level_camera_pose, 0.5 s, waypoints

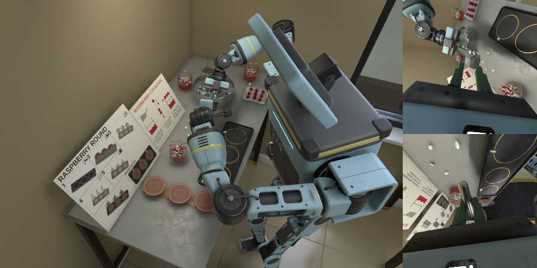R 60 943 1047, -22 74 -63, 97 11 -21, 15. L 38 830 894, 13 56 82, -8 83 -55, 27. Base. Camera 1970, 1 74 68, 100 -1 0
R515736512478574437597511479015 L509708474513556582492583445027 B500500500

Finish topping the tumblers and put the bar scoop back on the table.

R515736512478574437597511479000 L505700425501582557499557418027
